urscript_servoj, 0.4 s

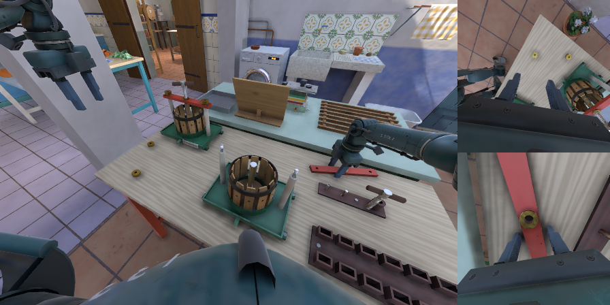R joints 86 35 -116 44 -71 69 -87, 591 -387 12, -1 0 -100, -100 -3 1, 53. L joints 125 61 -107 76 -78 109 -76, 468 443 327, -2 1 -100, 100 0 -2, 53. Torso joints 336. Base. Head 7 43. Camera 112 10 509, 73 9 -68, 12 -99 0
servoj([1.5004, 0.6193, -2.0184, 0.7632, -1.2429, 1.2085, -1.5106]) # right
rq_move(133) # right
servoj([2.1756, 1.0667, -1.8641, 1.3189, -1.3564, 1.8956, -1.3312]) # left
rq_move(132) # left
set_torso([0.336])
set_base([0.000, 0.000, 0.0000])
set_head([0.1232, 0.7495])

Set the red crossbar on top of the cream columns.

servoj([1.4993, 0.6208, -2.0188, 0.7664, -1.2442, 1.2040, -1.5087]) # right
rq_move(226) # right
set_base([0.000, 0.000, 0.0001])
